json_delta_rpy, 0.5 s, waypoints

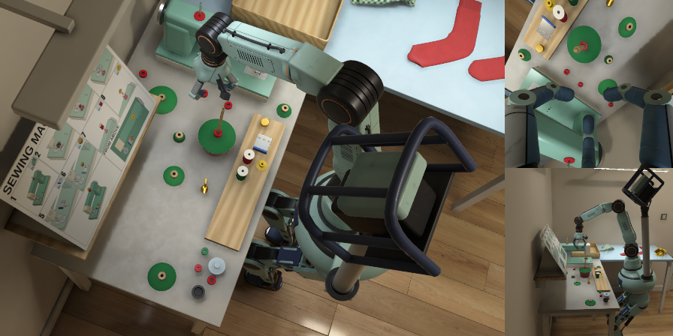R 407 -117 254, 0 0 -100, 98 21 0, 47, tips 0 -32 133, 27 16 133, -27 15 132. Base. Camera 232 579 1637, -1 -36 -93, -93 -35 14

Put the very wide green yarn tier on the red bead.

{"arm": {"position": {"x": 109.9, "y": -24.8, "z": -148.5}, "rotation": {"roll": -0.3, "pitch": -0.4, "yaw": 1.0}, "thumb": {"thumb_x": 0.0, "thumb_y": 0.1, "thumb_z": 0.0}, "index": {"index_x": -0.1, "index_y": 0.0, "index_z": 0.1}, "middle": {"middle_x": -0.2, "middle_y": 0.1, "middle_z": 0.1}}}
